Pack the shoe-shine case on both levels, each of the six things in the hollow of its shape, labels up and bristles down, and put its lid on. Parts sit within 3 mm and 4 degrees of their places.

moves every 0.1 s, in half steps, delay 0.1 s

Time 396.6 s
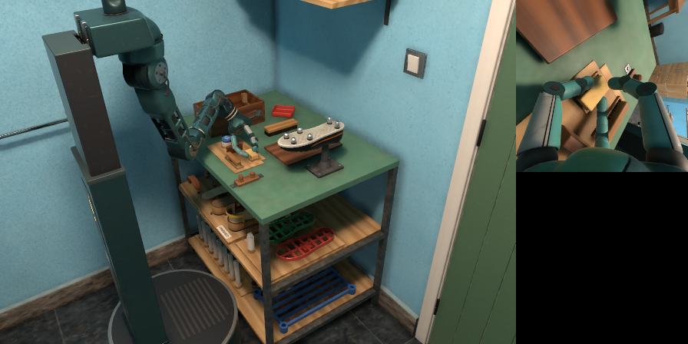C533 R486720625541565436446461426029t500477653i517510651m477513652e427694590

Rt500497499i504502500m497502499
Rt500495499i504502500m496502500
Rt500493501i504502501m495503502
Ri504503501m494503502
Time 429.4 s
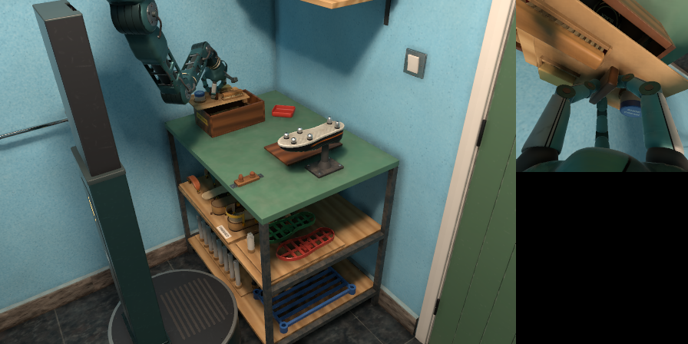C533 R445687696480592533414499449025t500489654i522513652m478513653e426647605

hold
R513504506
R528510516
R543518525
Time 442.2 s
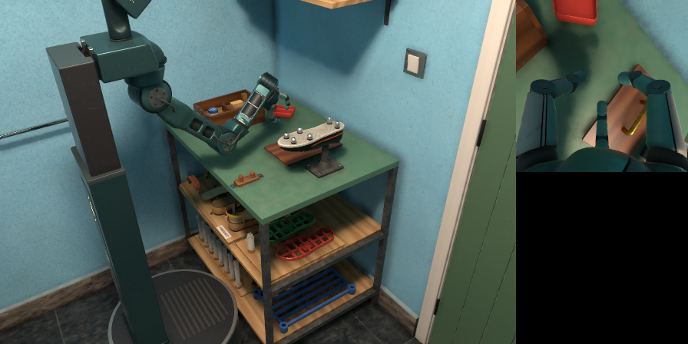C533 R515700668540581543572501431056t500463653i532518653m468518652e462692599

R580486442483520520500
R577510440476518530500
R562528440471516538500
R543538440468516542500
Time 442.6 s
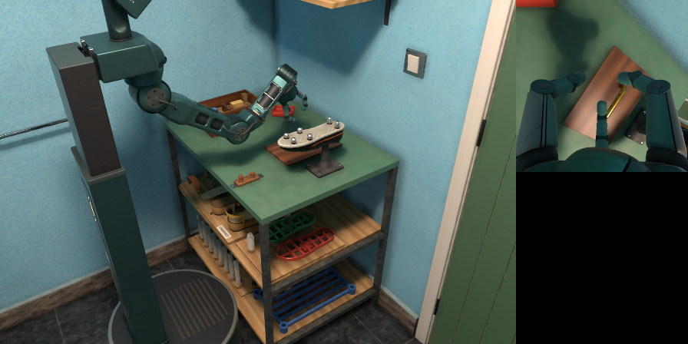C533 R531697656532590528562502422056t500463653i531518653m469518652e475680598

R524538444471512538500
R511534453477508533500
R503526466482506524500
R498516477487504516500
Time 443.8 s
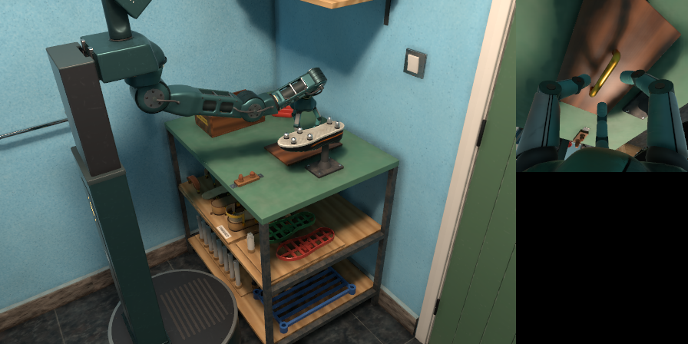C533 R537708640500600500553500415056t500475653i537521653m463521653e487661598

hold
hold
hold
hold
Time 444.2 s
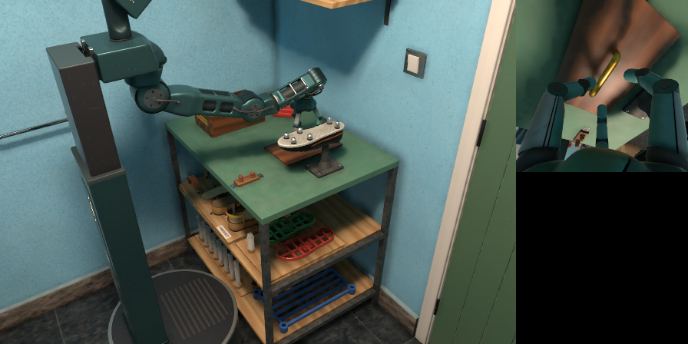C533 R537708640500600500553500415058t500480653i540523653m460523652e487661598

hold
R500510500
R498520499
R498530499
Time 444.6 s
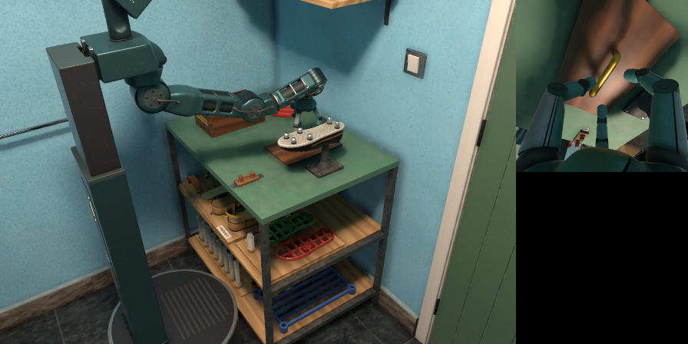C533 R537708640500600500553500415058t500480653i540523653m460523652e487661598

R500534500
R500534500
R500530500
R498522499
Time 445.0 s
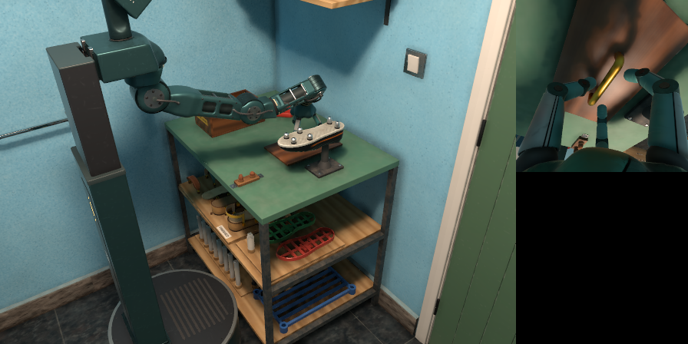C533 R537715640500600500553500415058t500480653i540523653m460523652e487663597

R500514500
R500508500
hold
hold
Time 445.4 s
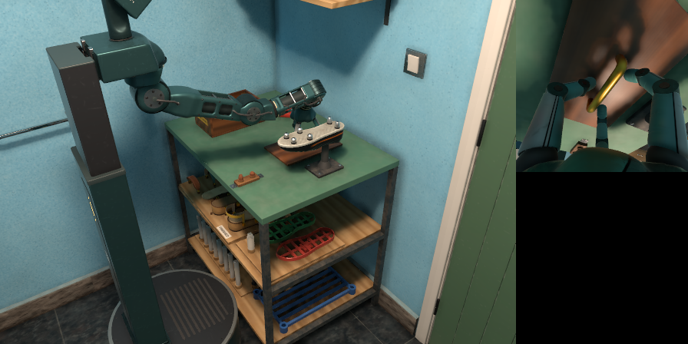C533 R537719640500600500553500415058t500480653i540523653m460523652e486663597

hold
Rt500515496i491495501m508496502
Ri494497503m506497503
Rt500515495i494497502m506497502
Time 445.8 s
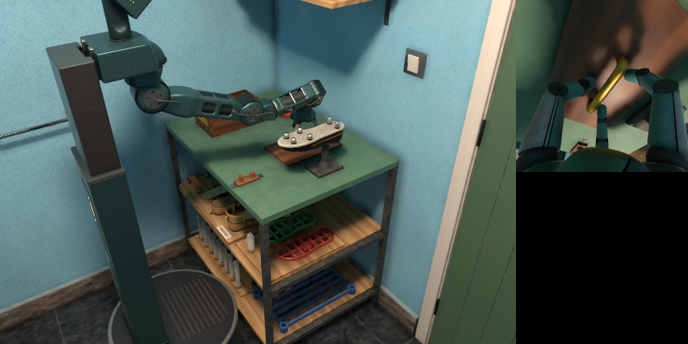C533 R537719640500600500553500415055t500483652i539523653m461523653e486664597

Rt500515494i493496501m508496501
Rt500514494i491495500m509495500
Rt500513495i491495500m509495500
Rt500513494i490494499m510494499
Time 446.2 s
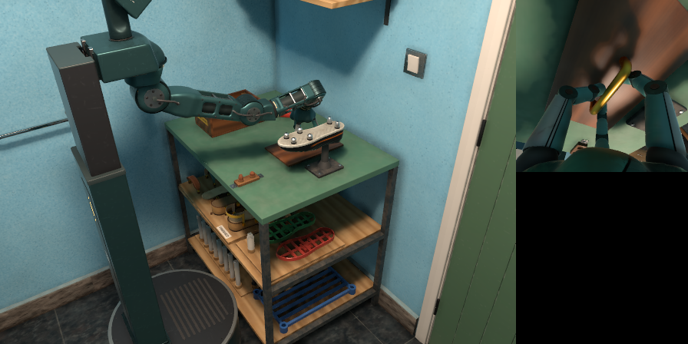C533 R536719640500600500553500415034t500498649i532518655m468519655e486664597

Rt500515493i490494499m510494499
Rt500516490i492495499m508495499
Rt500517486i494496499m506496499
Rt500511491i496496499m504496499
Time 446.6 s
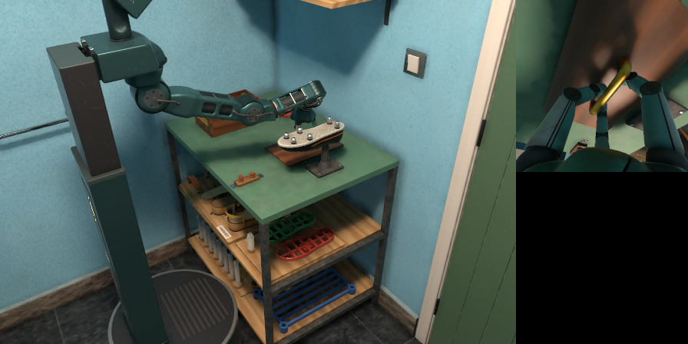C533 R537719640500600500553500415027t500500650i528516656m472516656e486664597

Rt500504496i498497499m502497499
hold
Rt500497500
R499494502t500493501i496497499m504498499
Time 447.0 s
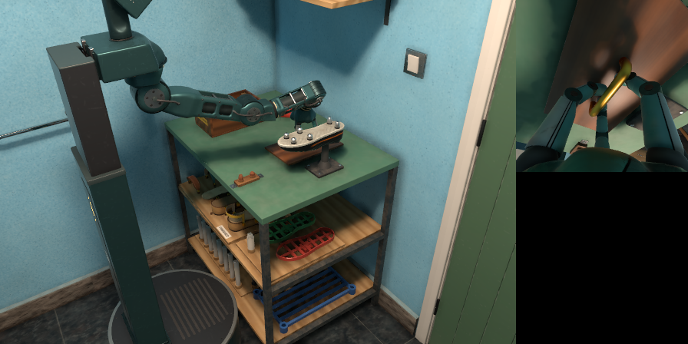C533 R537719640500600500553500415025t500500649i527515656m473516656e486664597

R499492502t500490502i495497499m505497499
Rt500492501i495496499m505496499
Rt500499499i496497499m504497499
Rt500509495i498497500m502497500
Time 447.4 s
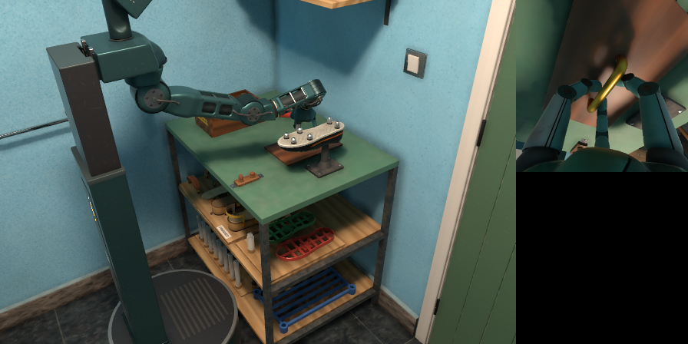C533 R537718640500600500553500415027t500490652i523513655m476514655e486663597

hold
R500498500t500515494i497498500m503498500
R501492498i495497499m505497499
R500480500i493496498m507496498
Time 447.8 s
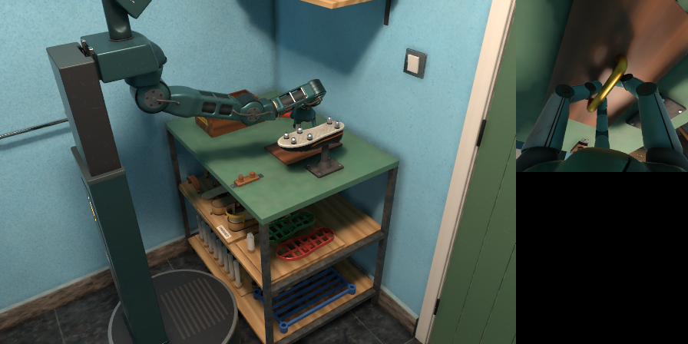C533 R536718641500600500553500415024t500492651i523513656m477513656e486663597

R499464502t500512494
R498448511
R496434521
R492424535
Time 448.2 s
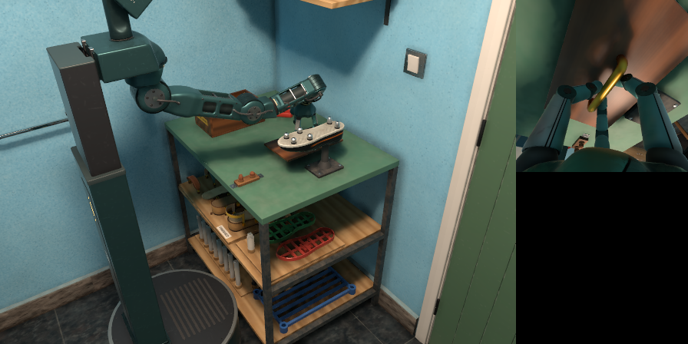C533 R536712641500600500553500415023t500492652i522513656m477513656e487662598

R486422548
R480424561497500501500
R475428572
R466432578
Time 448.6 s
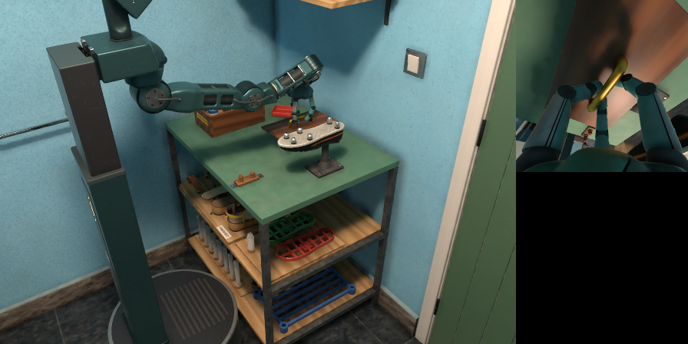C533 R534697651500600499553500415023t500492652i522513656m477513656e487652604

R456438579
R449444576
R441450574500502500500
R432456568
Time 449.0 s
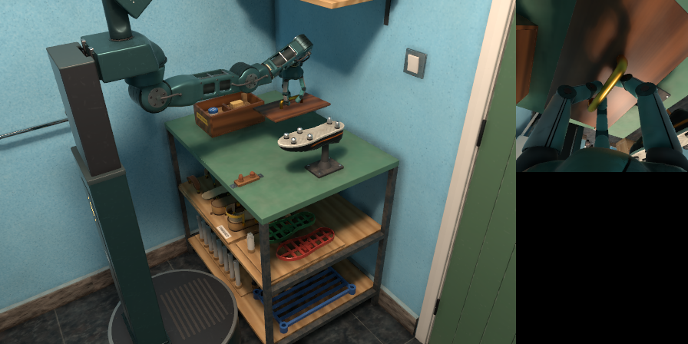C533 R525684668499600498553499415023t500492652i522513656m477513656e483640615

R423464564498500499500
R415474557
R409482549
R404490538
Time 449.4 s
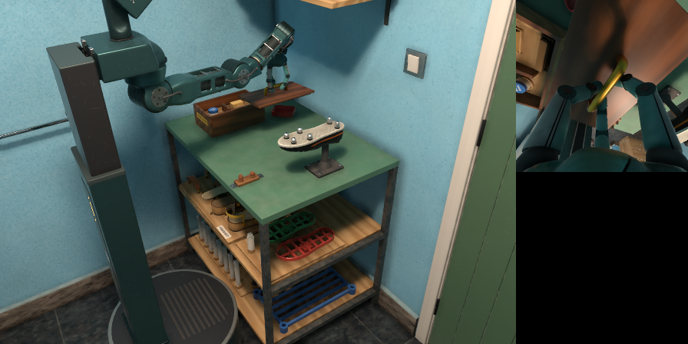C533 R509677682500600498553498415023t500492652i522513656m477513656e475642624

R400498530499500502500
R400506522497500501500
R403514511
R412516503
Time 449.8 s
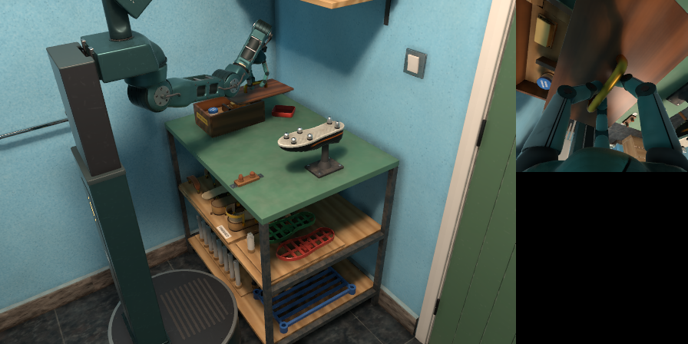C533 R488677689500600497553497415023t500492652i522513656m477513656e464653630

R427516498499500502500
R447512497
R463510495
R479504496
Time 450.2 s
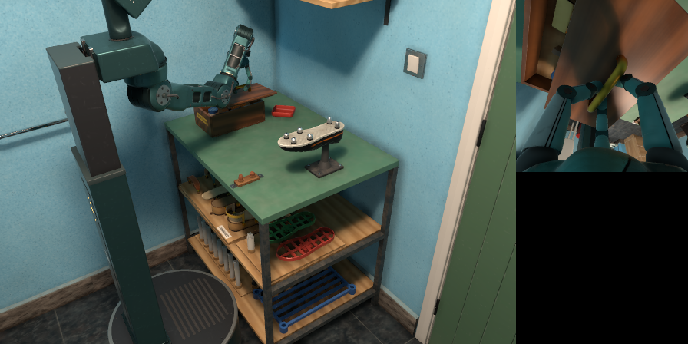C533 R472681689500600496553497415023t500492652i522513656m477513656e455664631

hold
hold
hold
hold
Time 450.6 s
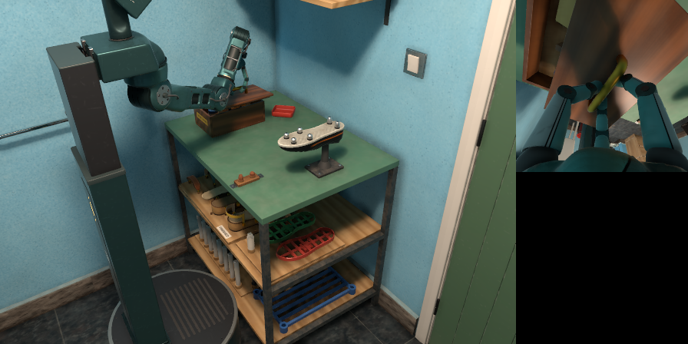C533 R469682688499600496553497415023t500492652i522513656m477513656e453666631

hold
hold
hold
hold
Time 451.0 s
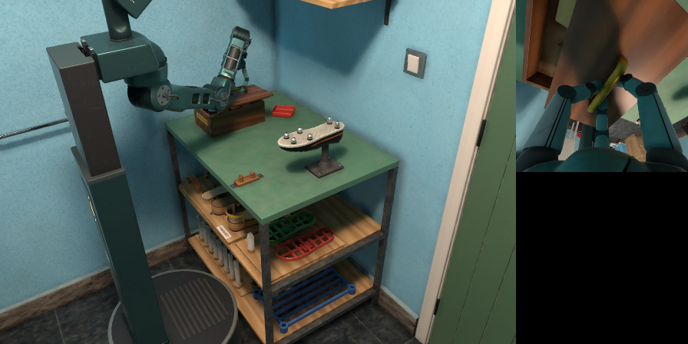C533 R469682688499600496553497415023t500492652i522513656m477513656e453666631

hold
hold
hold
R498500499
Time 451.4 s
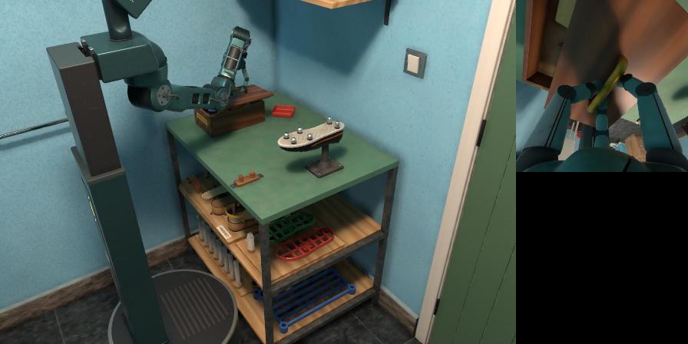C533 R469682688499600496553497415023t500492652i522513656m477513656e453666631

hold
hold
hold
R492500512
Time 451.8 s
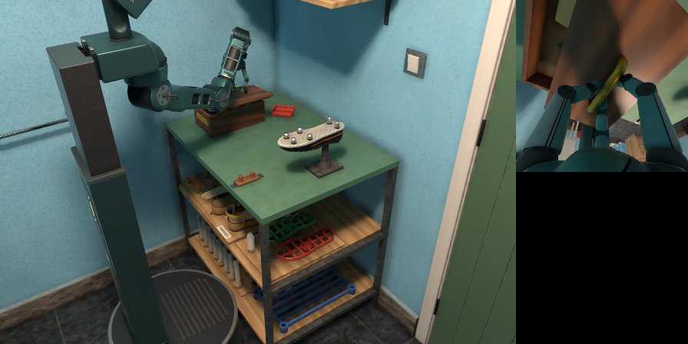C533 R469683688499600496553497415023t500492652i522513656m477513656e453666631

R484506525
R475512543
R467516555
R466516557500502500500
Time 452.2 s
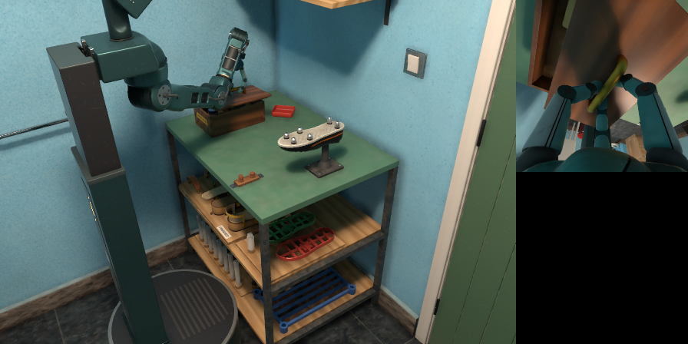C533 R466685694499600496553497415023t500492652i522513656m477513656e451665633

R468518553
R479514536
R490512520501500498500
R496508507
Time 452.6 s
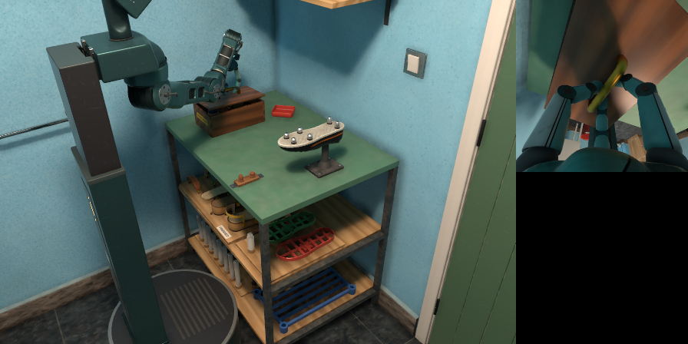C533 R460689704499600495552496415023t500492652i522513656m477513656e446660637

R499504502
R502502501
R502502501
R502502501
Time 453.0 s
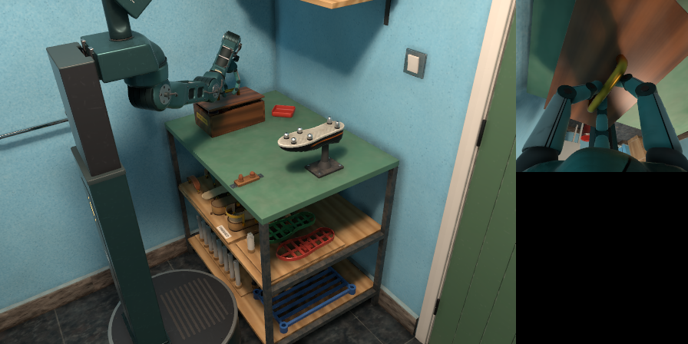C533 R459692706500600495552496415023t500492652i522513656m477513656e446660638

R502502501502500501500
R503504499504500500500
R501504498504500500500
R502504497504500500500
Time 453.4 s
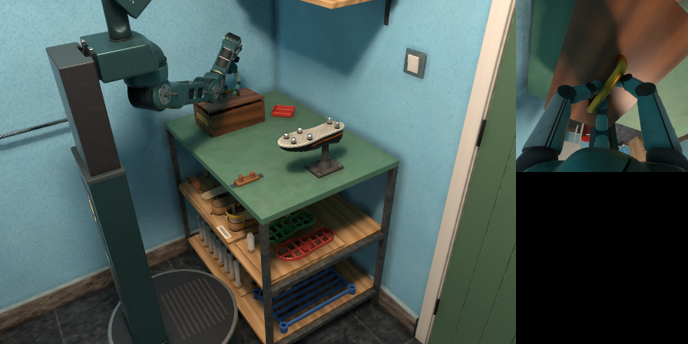C533 R459693706499600497552498415023t500492652i522513656m477513656e446661637

R502504497506500502500
R502504494506500502500
R502502494504500500500
R502500497504500500500
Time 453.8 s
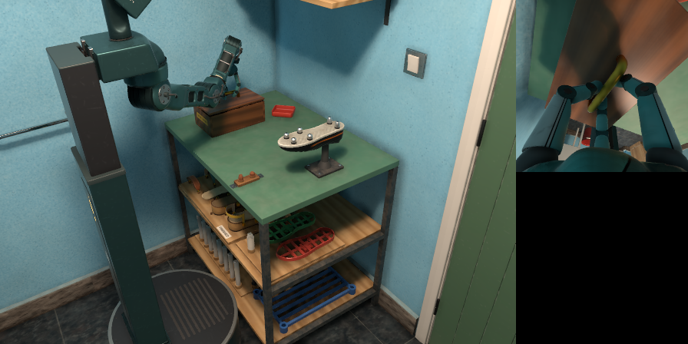C533 R459694706498600501552502415023t500492652i522512656m477513656e446665635

R501500498
R501500498
hold
hold
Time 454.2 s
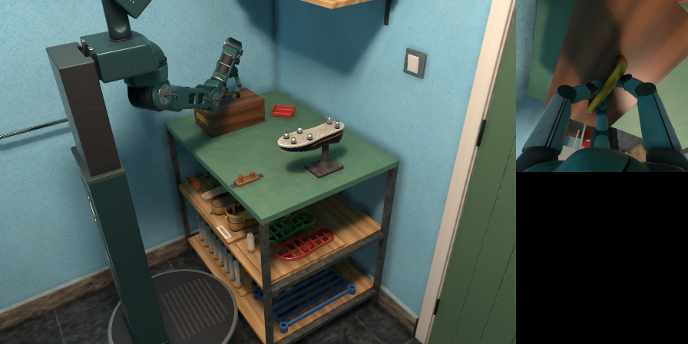C533 R460695705498600503552503415022t500492652i522512656m477513656e446667634

hold
hold
Rt500491500i509505501m490506501
Rt500493499m491505501
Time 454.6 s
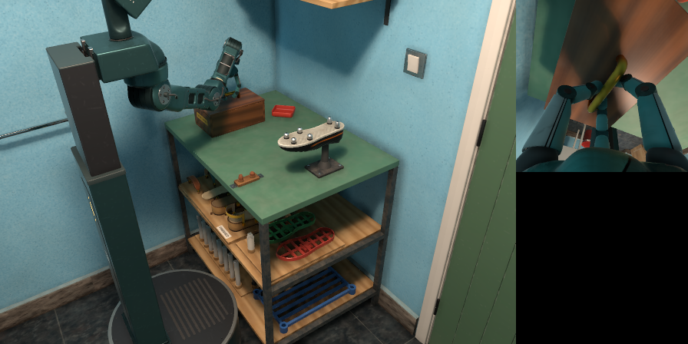C533 R460695705498600503552503415022t500492652i522512656m477513656e446667634

Rt500493498i508505500m491505500
R498502499t500495500i508505500m491505500
R498504499t500498501i506503498m494504498
Rt500500502i506503498m494503498
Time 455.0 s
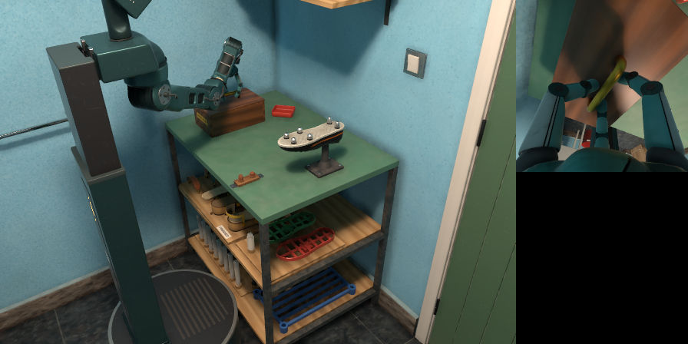C533 R460695705498600503552504415041t500485650i530518656m468518656e446667634

Ri506503498m494503498
Ri507504498m494503498
Ri506504498
hold
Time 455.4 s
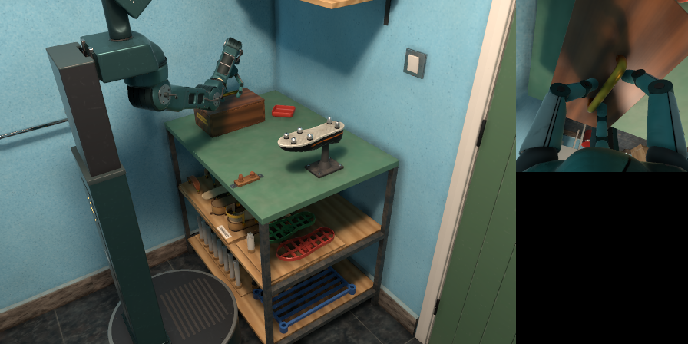C533 R460695705498600503552503415052t500484652i537522654m461523654e446667634

hold
hold
R500492500t500486501i489494500m511494500
R501482498t500475500i493496500m506496499
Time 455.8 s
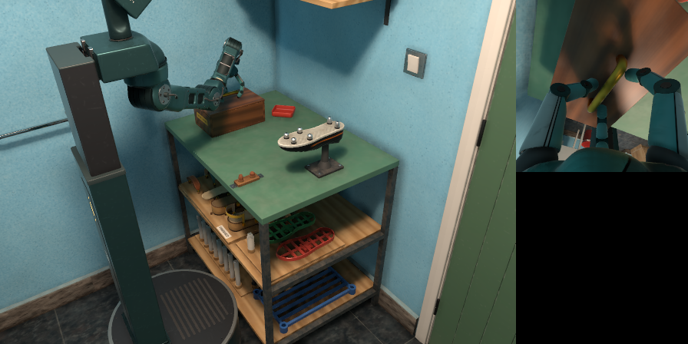C533 R460695705498600503552503415057t500485652i541524652m459524653e446667634

R504466491506500499500t500472500i499500500m500500499
R507454481512500496500t500476500i509505500m491505500
R512450463526500493500t500480500i514508500m486508500
R517452447539500487500t500484500i514508500m486508500
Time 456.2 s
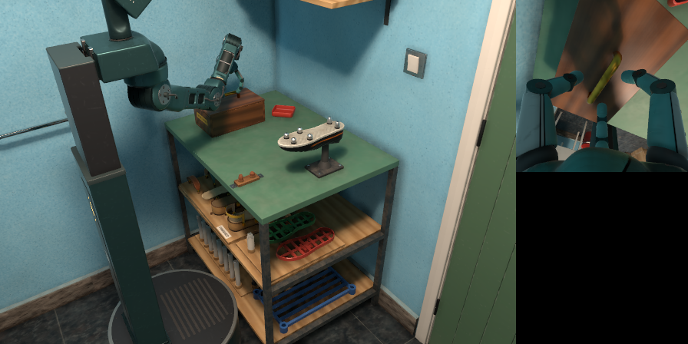C533 R460688703499600507552507415072t500456653i538522653m462522652e447668634

R521464430549500484500
R524474423554500482500
R524482423554500482500
R523486427553500484500
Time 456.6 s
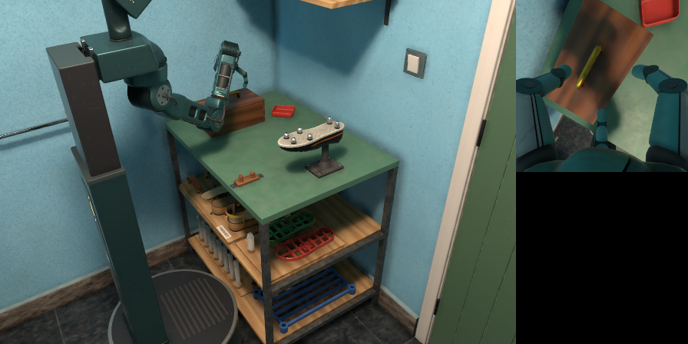C533 R465680691510591541554530421102t500440653i551530653m448530653e449686619

R519488441545500486500
R513492458531500489500
R507496478516500494500
R503500492506500499500
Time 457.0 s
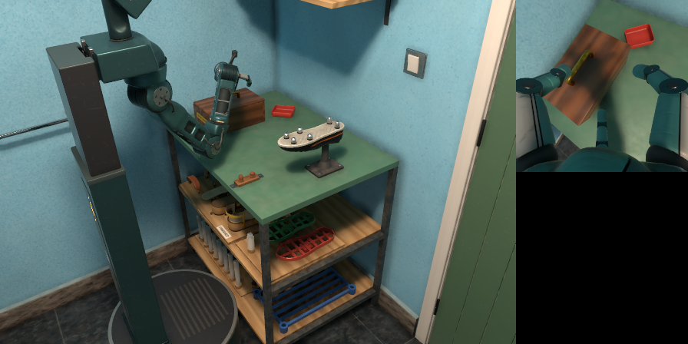C533 R469676679519571568558548434103t500440653i552530653m448530652e447700602

hold
hold
hold
hold
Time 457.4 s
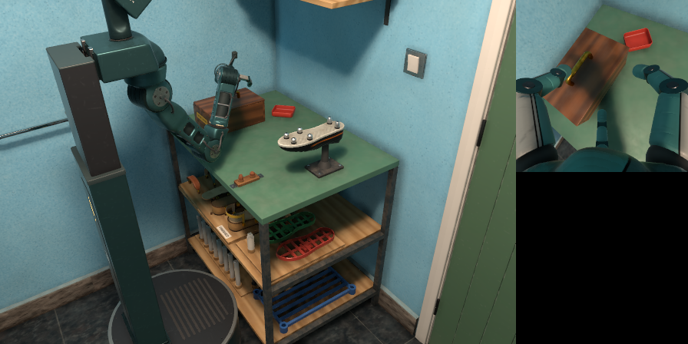C533 R470676678519569570558549435103t500440653i552530653m448530652e446701600

hold
hold
R501502503
hold
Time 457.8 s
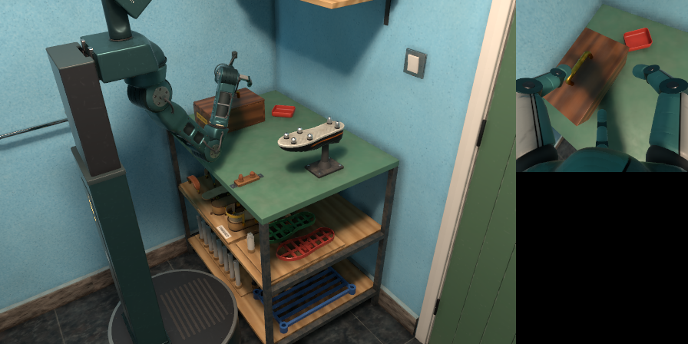C533 R470676678519569570558549435103t500440653i552530653m448530652e446701600

hold
hold
hold
hold
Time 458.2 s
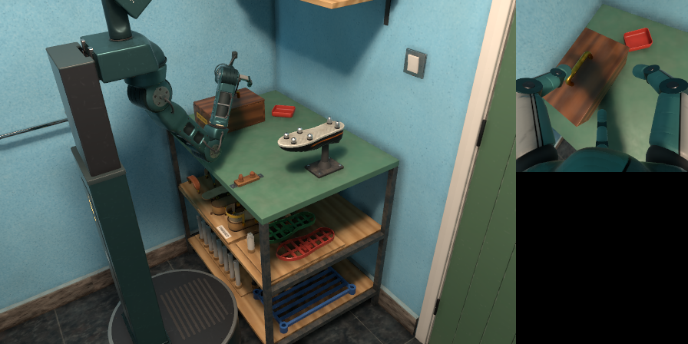C533 R470676678519569570558549435103t500440653i552530653m448530652e446701600

hold
hold
hold
hold
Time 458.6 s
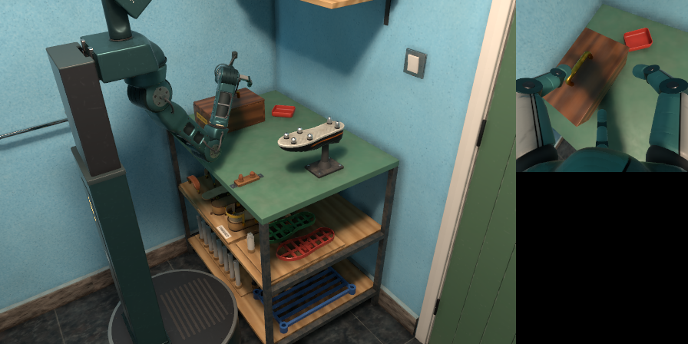C533 R470676678519569570558549435103t500440653i552530653m448530652e446701600

hold
hold
hold
hold
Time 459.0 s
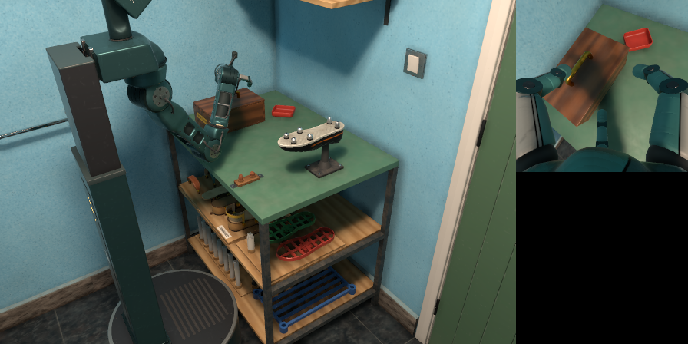C533 R470676678519569570558549435103t500440653i552530653m448530652e446701600

hold
hold
